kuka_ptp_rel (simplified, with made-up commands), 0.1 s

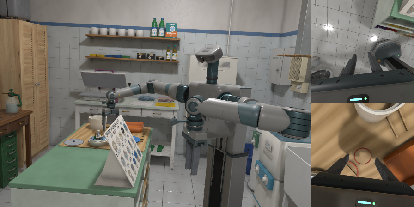R joints 97 92 -110 85 -89 77 68, 412 -738 53, 0 1 -100, -96 -26 0, 104. L joints 108 75 -100 128 -82 93 -136, 437 392 201, 0 0 -100, -17 -99 0, 44. Torso joints 734. Base. Camera 1033 1199 640, -45 -87 -18, -89 45 5

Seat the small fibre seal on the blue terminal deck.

R: PTP_REL {A1 -0.04, A2 -0.03, A3 -0.01, A4 -0.14, A5 0.05, A6 -0.05, A7 -0.11}
